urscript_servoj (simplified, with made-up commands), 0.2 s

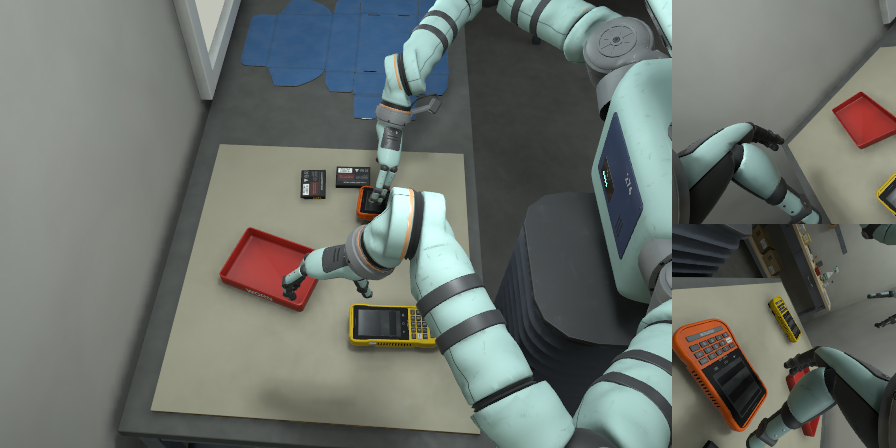R joints 70 70 -65 118 104 -54 -20, 462 -136 109, 29 -3 -96, 1 100 -2, 81, tips 13 -10 103, 18 89 104, 3 90 105. L joints 93 74 -61 113 104 -98 92, 522 206 280, 0 0 -100, -100 0 0, 81, tips 13 10 103, 18 -89 104, 3 -90 105. Torso joints 242. Base. Camera 465 593 981, 7 -58 -81, -100 -7 -3
right: servoj([1.2274, 1.2216, -1.1344, 2.0520, 1.8139, -0.9396, -0.3512])
right: rq_move(0)
right: set_thumb([0.013, -0.010, 0.103])
right: set_index([0.018, 0.089, 0.104])
right: set_middle([0.003, 0.090, 0.105])
left: servoj([1.6172, 1.2869, -1.0559, 1.9736, 1.8194, -1.7172, 1.6072])
left: rq_move(0)
left: set_thumb([0.013, 0.010, 0.103])
left: set_index([0.018, -0.089, 0.104])
left: set_middle([0.003, -0.090, 0.105])
set_torso([0.242])
set_base([0.000, 0.000, 0.0000])

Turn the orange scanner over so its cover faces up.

right: servoj([1.2206, 1.2076, -1.1389, 2.0395, 1.9583, -1.0024, -0.2853])
left: servoj([1.6194, 1.2874, -1.0555, 1.9730, 1.8216, -1.7186, 1.6071])
